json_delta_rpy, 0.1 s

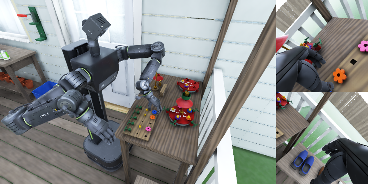R 402 -381 248, -1 0 -100, 99 17 -1, 81, tips 13 -10 103, 18 89 104, 3 90 105, -11 90 102, -24 88 86. L 478 16 68, 3 0 -100, -100 1 -3, 44, tips 13 -11 105, 20 -68 106, 5 -67 105, -8 -34 55, -18 -34 49. Base. Camera 711 -630 774, -38 68 -62, 88 48 0

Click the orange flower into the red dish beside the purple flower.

{"left": {"position": {"x": -0.2, "y": -1.3, "z": -0.9}}}
